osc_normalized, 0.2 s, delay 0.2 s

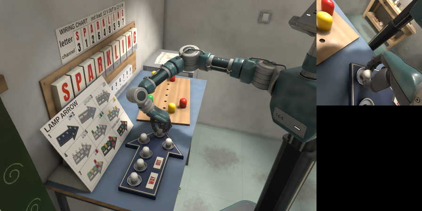R 451 -346 58, 1 0 -100, -94 35 -1, 23, tips 15 27 124, 23 65 125, 7 66 125, -10 41 66, -22 39 60. Base. Camera 840 417 758, -37 -75 -55, -90 43 3

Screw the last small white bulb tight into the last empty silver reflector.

[-0.002, -0.003, 0.001, 0.003, 0.001, -0.656, 0.91, 0.014, 0.101, -0.051, -0.006, -0.048, -0.020, -0.006, -0.033, -0.026, 0.000, 0.000, -0.016, 0.006, 0.003, -0.016, 0.000, 0.000, 0.000]
